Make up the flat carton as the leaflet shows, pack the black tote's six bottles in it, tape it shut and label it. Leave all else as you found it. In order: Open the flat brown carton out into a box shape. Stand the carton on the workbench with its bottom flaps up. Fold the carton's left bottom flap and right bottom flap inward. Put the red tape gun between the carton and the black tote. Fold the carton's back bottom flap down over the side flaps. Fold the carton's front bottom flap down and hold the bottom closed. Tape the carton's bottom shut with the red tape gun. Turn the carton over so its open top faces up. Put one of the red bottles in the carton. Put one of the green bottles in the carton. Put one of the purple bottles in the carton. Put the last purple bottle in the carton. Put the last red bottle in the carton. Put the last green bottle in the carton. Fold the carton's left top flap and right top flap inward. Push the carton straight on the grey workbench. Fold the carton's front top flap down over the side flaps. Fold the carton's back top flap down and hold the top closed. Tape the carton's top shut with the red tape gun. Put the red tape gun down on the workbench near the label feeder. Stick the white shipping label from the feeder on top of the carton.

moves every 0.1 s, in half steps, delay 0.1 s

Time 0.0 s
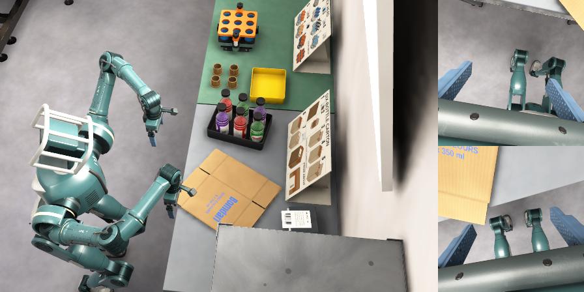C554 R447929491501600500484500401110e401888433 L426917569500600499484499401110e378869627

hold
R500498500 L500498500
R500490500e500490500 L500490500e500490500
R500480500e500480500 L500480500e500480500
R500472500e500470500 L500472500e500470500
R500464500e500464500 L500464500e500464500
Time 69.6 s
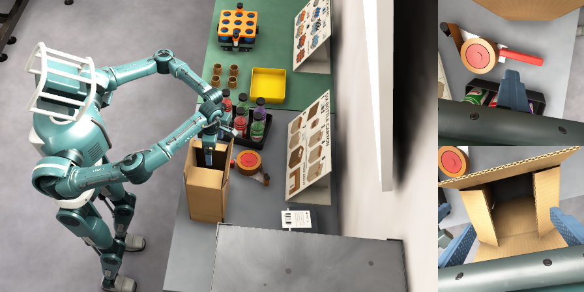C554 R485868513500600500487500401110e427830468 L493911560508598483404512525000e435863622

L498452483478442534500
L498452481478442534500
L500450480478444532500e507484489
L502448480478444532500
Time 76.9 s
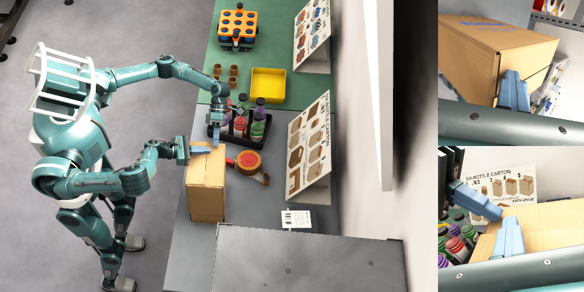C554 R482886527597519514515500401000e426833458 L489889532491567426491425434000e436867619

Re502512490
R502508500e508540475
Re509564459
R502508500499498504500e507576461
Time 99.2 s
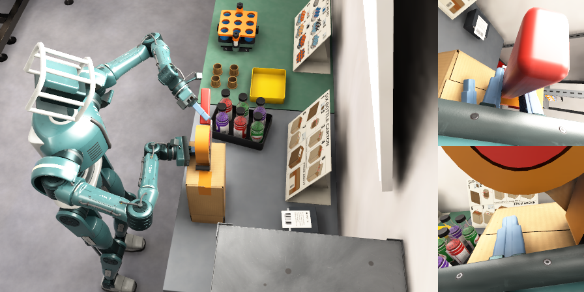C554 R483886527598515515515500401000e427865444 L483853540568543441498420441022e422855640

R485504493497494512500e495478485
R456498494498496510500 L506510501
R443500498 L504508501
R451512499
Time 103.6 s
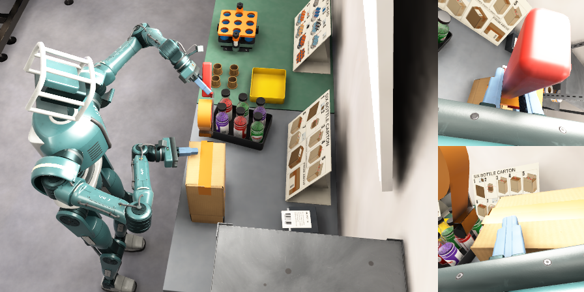C554 R471886526597517518519500402000e426864442 L484845570568561459498445416022e412848647

L504448517494500501500e496482499
L504474509
hold
L504500499
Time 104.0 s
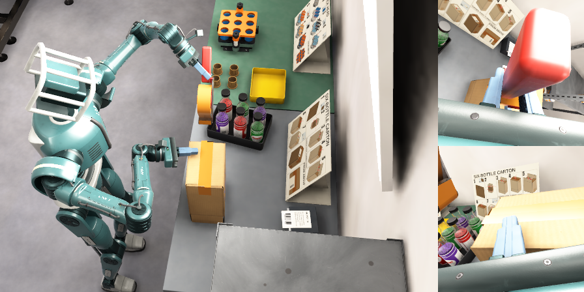C554 R471886526597517518519500402000e426864442 L484835574568560457498443418022e412846647

hold
L502500498498500500500
hold
R493518496 L504508499505506497500
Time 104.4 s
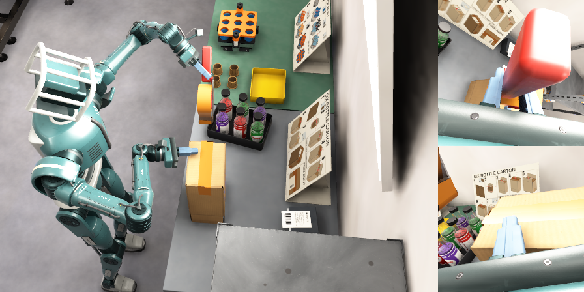C554 R471886526597517518519500402000e426864442 L484835573568559457498443418022e412846647

R479500493e499484494 L506524493516518491500
R481482477498500508500 L503540488528530484500
R497462456500500502500 L502550484536540477500
R513458433500500498500 L498558481541546474500
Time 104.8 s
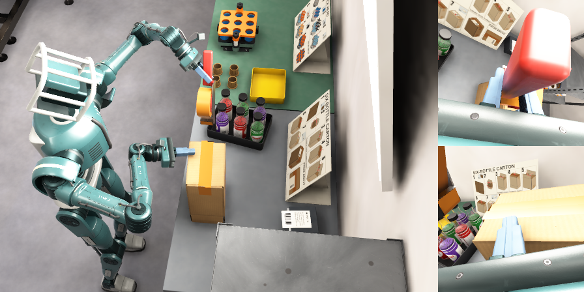C554 R468882521596521518519500402000e424860437 L485843571566561456475463411022e412849648

R527470416501498496500e444478410 L500562482543546475500
R533484407503498495500e433484407 L500564482544546477500
R532494403502498492500e424496409 L502568484544546477500
R527508399502498492500e416506416 L502572484545548475500
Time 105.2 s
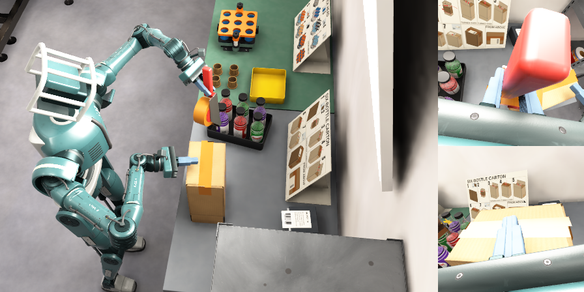C554 R474878504597517520520500402000e410857417 L486856568562564455444496417022e412852648

R520520400501498494500 L501574486545548475500
R514530403501498494500 L502574484545546475500
R507544405502498492500 L503576486545546475500
R498560420502498492500e428530463 L505576487545546475500e508510494
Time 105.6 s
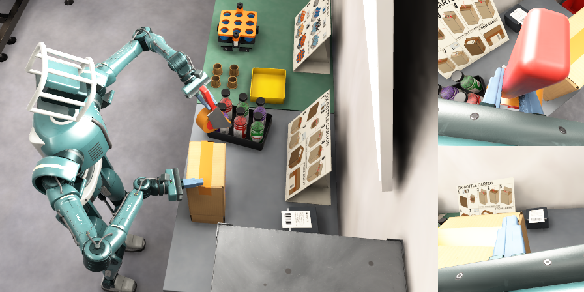C554 R478883482597512521521500402000e390862403 L487873564559567456422534446022e413857648

R490574436502498492500e446532478 L506574491545546475500
R481584459502498492500e465538490 L508574492546546476500
R471592483502498492500e485544501 L510578492546546476500
R465588511502500492500e506548510 L510578492545546475500
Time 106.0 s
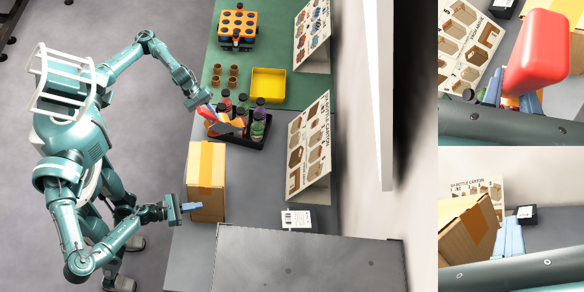C554 R475900470597506523523500403000e382870400 L489890562558571460420560492022e416860646

R464582533501500494500e522552519 L511578496545546475500
R467568540501498494500e524548522 L513576497547546474500
R476550534e520538521 L513574495547546474500
R485530521500500498500e515524516 L515574495547546474500
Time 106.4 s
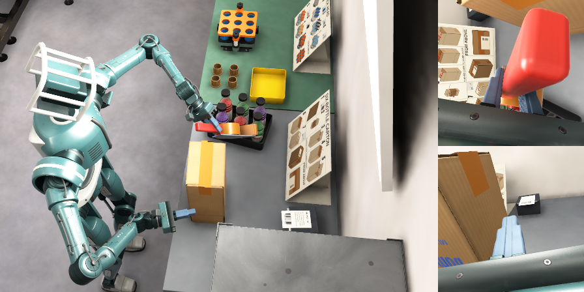C554 R468916477597501524524500403000e386880405 L492908561558573464439568540022e419864643

R494512509 L517574498547546474500
L519574498545546473500
L519572498545544473500
L521570499547544474500
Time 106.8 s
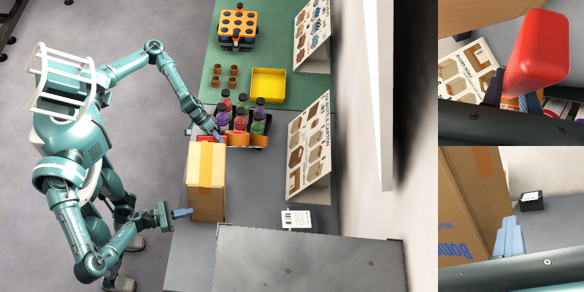C554 R466919479597501524524500403000e387882405 L496925560560573468474556578022e423868638

L521568499547544474500
L522570501547546474500
L522568503545546473500
L520562502540538476500
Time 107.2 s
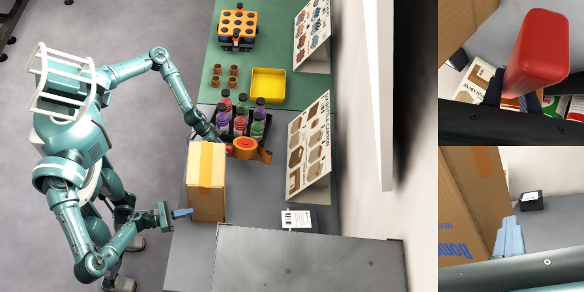C554 R467919478597501524524500403000e387882405 L500941560564572471513526596022e427872632

L516556502531530478500
L512546501522520484500
L506542501512512492500
L504536501505504495500
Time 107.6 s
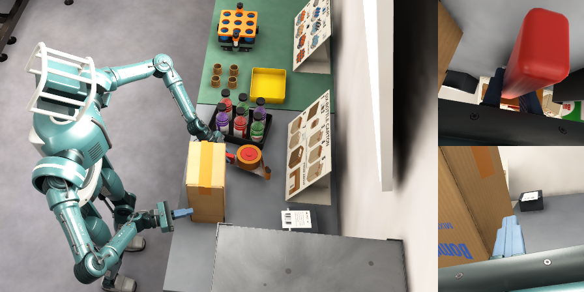C554 R467919478597501524524500403000e387882405 L503953560566570473535503594022e430877627

L500536502
L500526500501500496530
L500512500
hold
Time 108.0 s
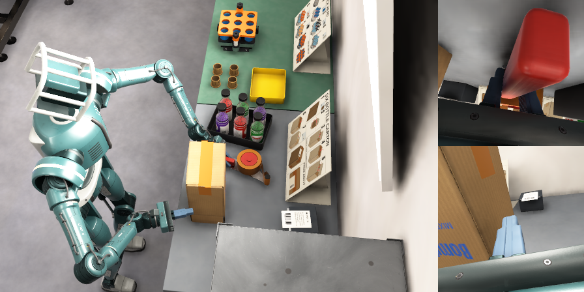C554 R467919478597501524524500403000e387882405 L504960560567569473537500593030e429881625

hold
hold
hold
hold
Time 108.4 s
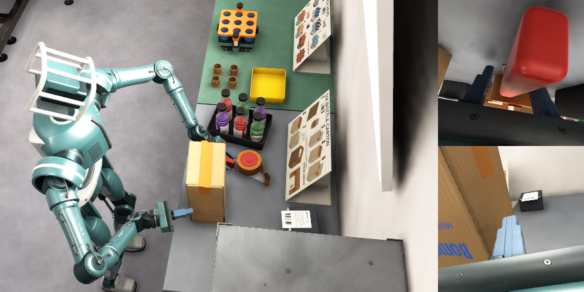C554 R466919478597501524524500403000e387882405 L504960560567569473537500593052e429881625

hold
L482482506
L462460514500498500460
L450436522496492499460e474462554
L445424525487484501460
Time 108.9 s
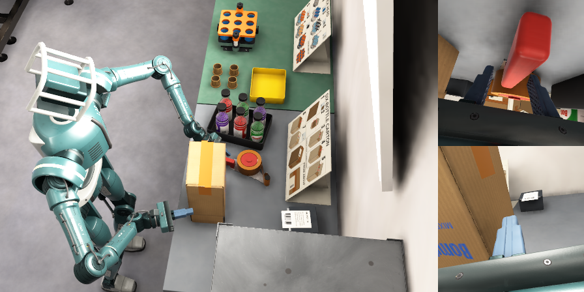C554 R466919479597501524524500403000e387882405 L497953563568569474534501594042e426877632

L448414523476470505460
L454410521468458505467
L459418517460450503500
L459432517454448502500
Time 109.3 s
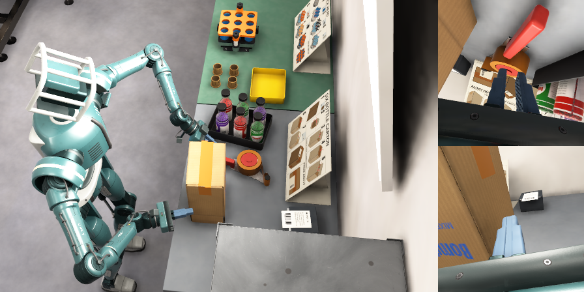C554 R466919478597501524524500403000e387882405 L486934567573566479507524597006e417872643

L460448516451448501500
L465464511449450499500
L468476507446454496500
L470488506444456496500
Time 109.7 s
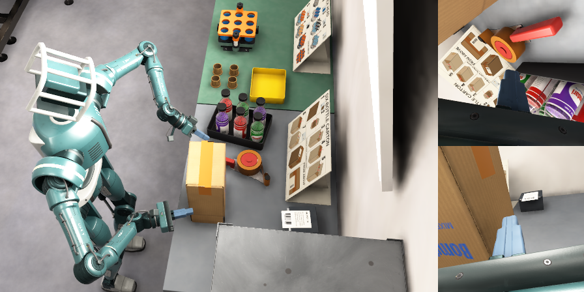C554 R466919478597501524524500403000e387882405 L478925570580558483474559577000e410876648

L473496502444460496500
L476502499442462495500e481528502
L479508493438466494500e482530500
L480510489436468492500e482536496
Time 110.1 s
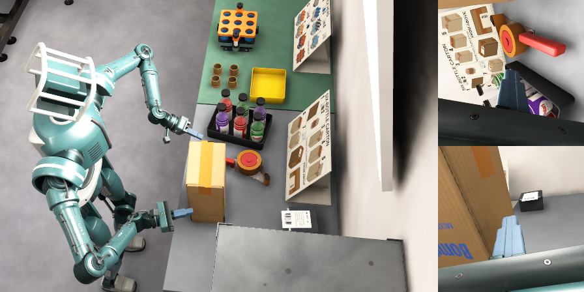C554 R466919478597501524524500403000e387882405 L472926569587547484460585534000e405882649

L480512487436472494500
L485512484436474494500
L487512483435478496500
L488510479431480495500
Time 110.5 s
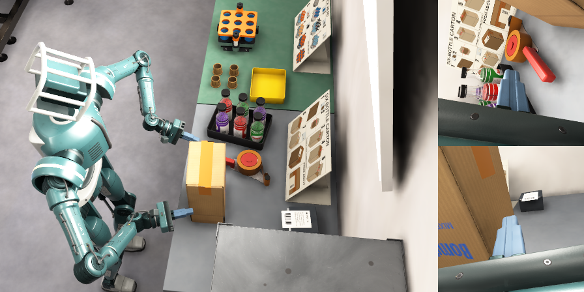C554 R466919478597501524524500403000e387882405 L468929566593533481463590477000e401891647

L493506478431482495500e487538487
L494504474431486497500e487538483
L496500470431488497500e489536483
L499494469431490499500
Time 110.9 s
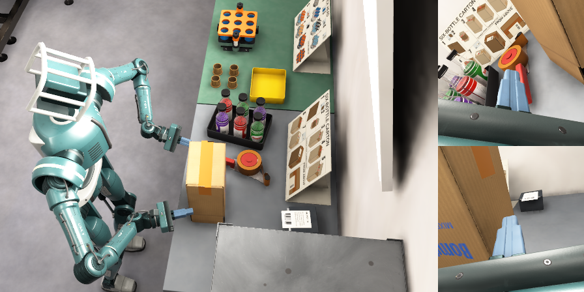C554 R466919478597501524524500403000e387882405 L467929561595521478470571436000e398899644

L502486466429494498500
L504480464429496498500
L506476464432498501500
L508472465436500502500e501524478
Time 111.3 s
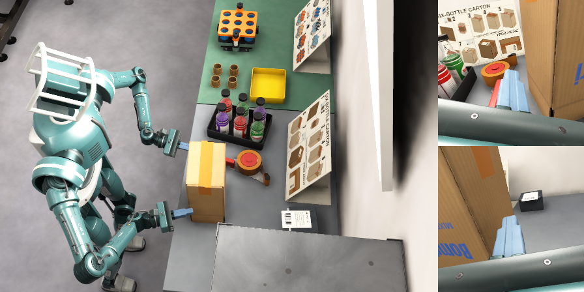C554 R466919478597501524524500403000e387882405 L468925553596507474473528408000e395907638

L508474473447502500500e504516480
L506480481463502500500
L503490488481502502500
L501496496494500501500
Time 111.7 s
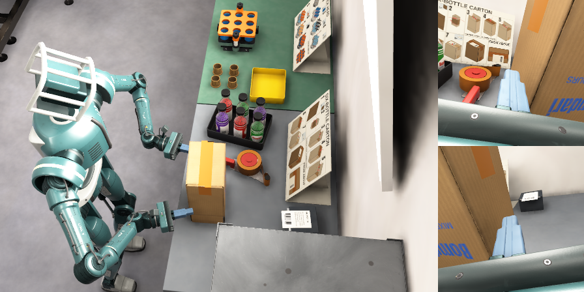C554 R466919478597501524524500403000e387882405 L469921548596500472472500404000e396910635

hold
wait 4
L500498502
hold
L500500500
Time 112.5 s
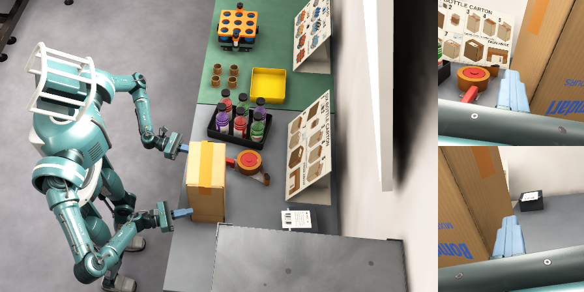C554 R466919478597501524524500403000e387882405 L469921548596500472472500404000e396910635

hold
hold
R519500506 L518500494
R540500513 L538502488
R550500513 L546502486
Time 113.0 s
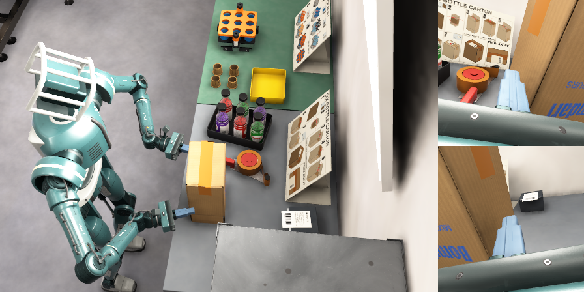C554 R471919480597501524524500403000e390882407 L473921547596500472472500404000e398911633

R546500514 L544502485
R532498513 L532502485
R521500515 L520500484
R511500517e520500513 L508500481
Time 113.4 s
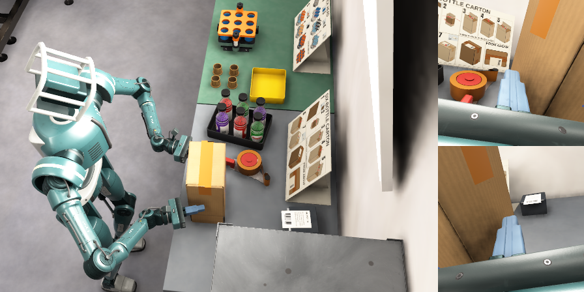C554 R478919483597501524524500403000e395884411 L480921544596500472472500404000e402912629

R504500517 L504500482e513502489
R501502513
L501500496
L498500498500502500500
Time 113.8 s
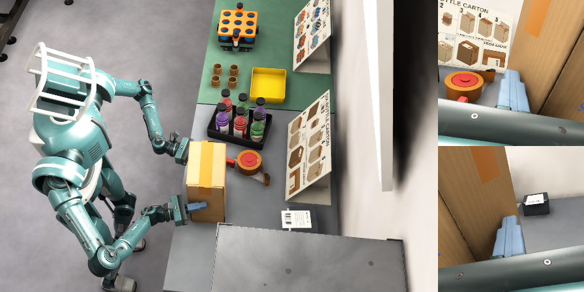C554 R479919485597501523523500403000e397884412 L481921542596500473473500404000e403913627

hold
L498500498
R499500504
R499494506499498504500 L499494494500500502500
R500486508500500508500 L500486492500502508500
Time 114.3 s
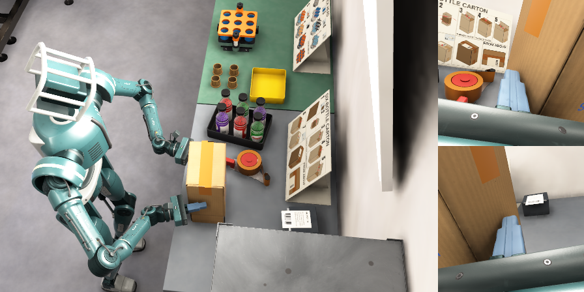C554 R479919485597501523523500403000e397883412 L481921542596500472472500404000e403913627

R505470507501500521500 L504470493500502520500
R508462508502500535500 L510462494500504535500
R515468507502500546500 L518470494502506546500
R519484508503500550500e526426502 L524484493503508550500
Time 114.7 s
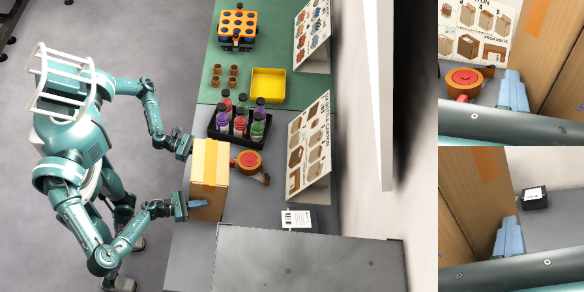C554 R481913485596520521521505402000e399874410 L483915541594519472473495404000e410907628

R519496506503502552500 L526496494503508552500
R519500506502502554500 L524500493502506554500
R517506508504502554500 L522506493502506554500e551448485
R515512507505502552500 L522512495503506552500
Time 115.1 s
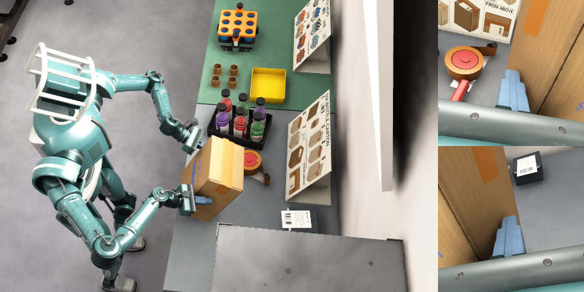C554 R485912485582554519514514402000e405858413 L489915541579554471474486404000e421896626

R513522507504502554500e536438539 L522522495502506554500
R513530507505502552500e534452540 L518532494502504554500
R513540505507502553500e537478545 L518542494503504552500
R511554507507502553500 L516554493503504552500
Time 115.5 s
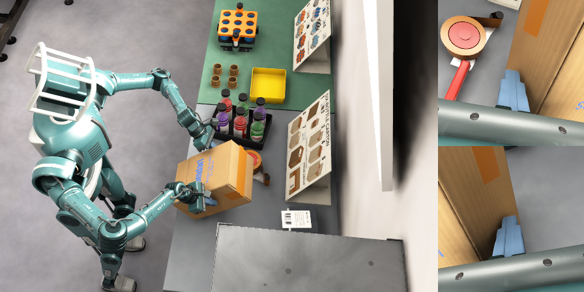C554 R488919485555581520505520402000e413849422 L494921541551581471479479405000e429890620

R511568507507500553500 L516568493504504554500
R508578508507500551500 L515578495505504552500
R506578508508502549500 L512580494504502548500
R503572507507500543500 L508572494503502544500
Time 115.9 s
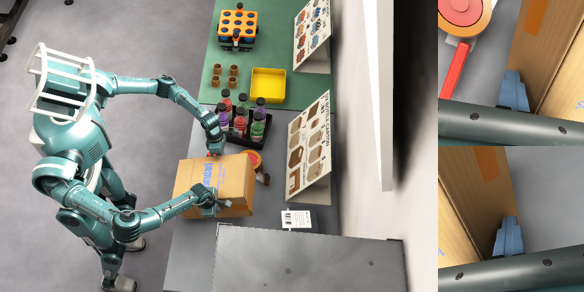C554 R491934485520595523494524403000e422860434 L497936541516595473486476404000e435890605

R498556508506500528500 L504556493500502529500
R498538508503500513500 L499536494499500514500
R498518508 L495518493
hold
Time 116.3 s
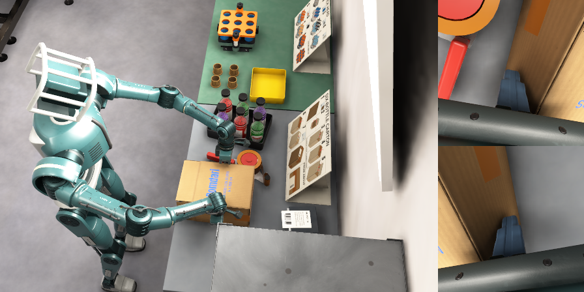C554 R491944485502597525489525404000e425868441 L498947541497597475490474404000e437890596

L497504493
hold
R499506504 L498504498
R497506487e499494494 L499504514
R491504469e487490475 L496502534500500498500
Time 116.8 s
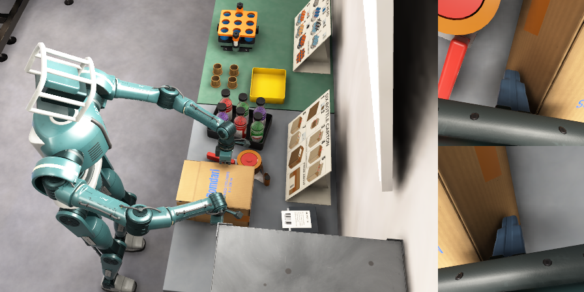C554 R491944485503597525489525404000e425867441 L498947541498597474490474404000e436890597

R471496467498500489500 L477498538501500488500
R449492480495500478500 L453494528500500480500
R434488491492500472500 L434490522498500471500
R427488496491500465500 L426488518500500465500
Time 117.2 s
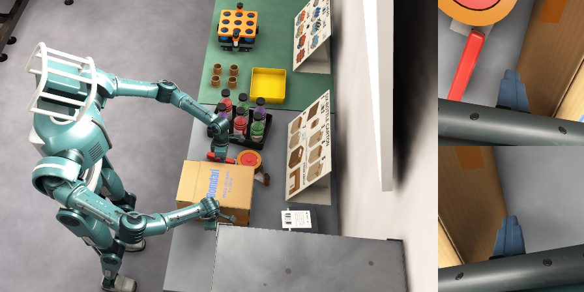C554 R483944480513597523492524403000e418860427 L491946548509596475487476404000e429894615

R426490500492500463520e455450445 L428490512498500463520
R430490503494500462500e462468459 L433492507497500460500e445506572
R435492506496500462533e460502458 L437492508497500460534
R443496508495500460500e455548455 L443492506497498460500e467498529
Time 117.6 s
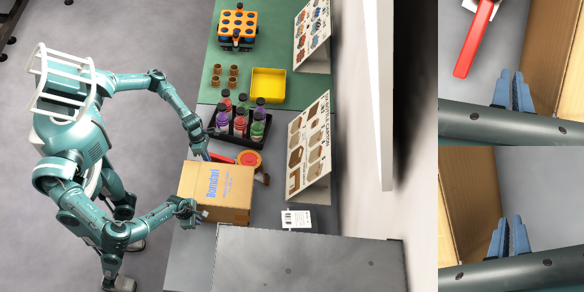C554 R468941480540590517498520402017e408855416 L476944551537589474481480404016e416896632

R449498509494502456500e450580458 L446498502497498458500e445522537
R453496508494502454500e448592468 L448498503496498454500
R453496510491504451500 L450498503497496450500
R453502510489506446500 L453502500499494449500
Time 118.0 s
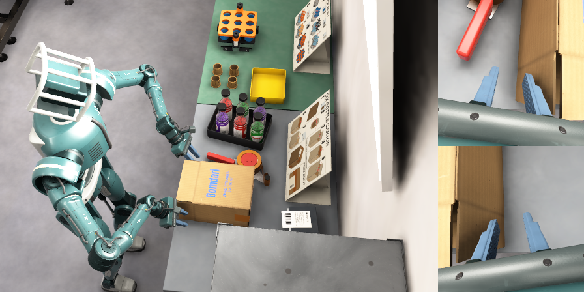C554 R454941482570570511502513401036e398872409 L463943552568569474477486404037e403902638

R458506515490506444500 L456506496500492447500
R461506518489508446500 L461506491498490444500e438556482
R464508523488510446500 L464508488498488444500e445558469
R473510531488512442500 L470510479501484443500e454564451
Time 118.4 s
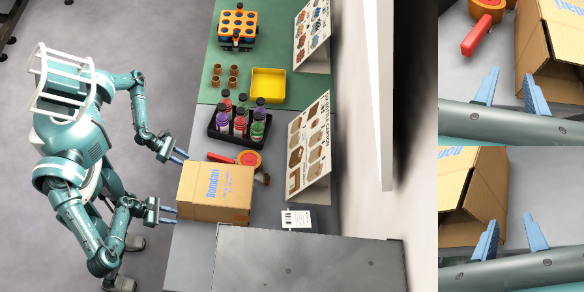C554 R446942485591542503500506400036e397892416 L454945551589541478478494403037e390913635

R479512538488514442500e483612576 L474512472501482443500e462564432
R485510538492514453500e465600566 L480510469499486451500e476552433
R492508527495512468500e468570550 L488506473498490465500
R498504516496506483500e486534528 L497502485500494482500
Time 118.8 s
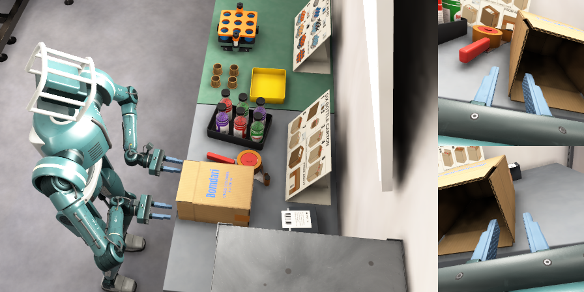C554 R442944492599506491491501400036e392912430 L449947545599504488488500401037e384925622

hold
L500498500500500500500
hold
R504500499 L504500499
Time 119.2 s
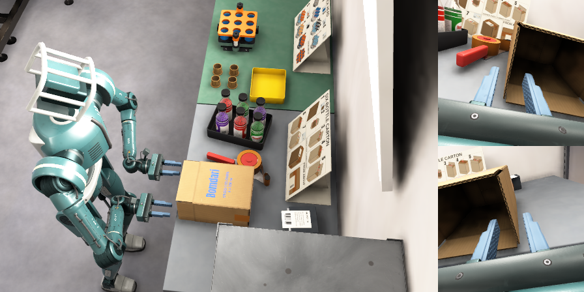C554 R442944493599501489489500401036e392913431 L449947544599500489489500401037e384925621

R521500499 L523500499
R538502496500502500500 L542500497500502500500
R548502494 L552500495
R554500496 L555500494
